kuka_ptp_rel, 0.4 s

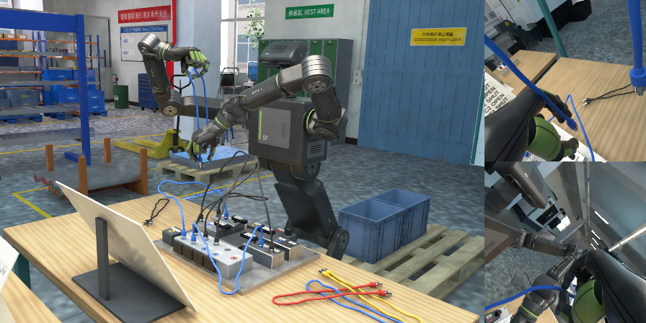R joints 95 30 -43 74 146 -93 -52, 391 -77 550, -15 59 -79, -50 64 58, 0, tips 18 34 107, 20 50 108, 7 45 63, -10 43 56, -22 42 51. L joints 129 21 -120 116 88 -32 70, 406 -54 274, -14 -21 -97, -82 57 -1, 32, tips 15 -23 125, 23 -70 125, 7 -70 125, -10 -41 66, -22 -39 60. Torso joints 455. Base. Camera 1359 1123 612, -68 -70 -23, -72 69 3

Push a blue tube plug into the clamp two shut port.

L: GRIP(32.6)
